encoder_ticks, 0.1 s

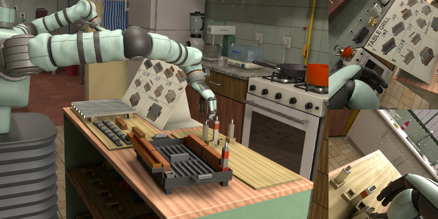R joints 99 48 -99 64 -140 114 -96, 620 -321 983, 1 0 -100, 6 -100 0, 23, tips 12 22 104, 18 57 105, 4 57 105. L joints 50 85 -18 99 120 -90 28, 509 370 1117, 0 -1 -100, -90 44 0, 40, tips 13 -13 104, 18 -65 105, 3 -66 105. Torso joints 249. Base. Camera -73 -1350 1340, 44 86 -27, 89 -45 4
3177,2597,918,2772,455,3347,957,23,12,22,104,18,57,105,4,57,105,2621,3012,1848,3173,3417,1022,2365,40,13,-13,104,18,-65,105,3,-66,105,249,0,0,2048

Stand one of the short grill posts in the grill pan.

3173,2595,919,2770,454,3344,959,23,13,21,105,18,57,105,4,57,105,2621,3012,1848,3172,3416,1021,2365,40,13,-13,104,18,-65,105,3,-66,105,249,0,0,2048
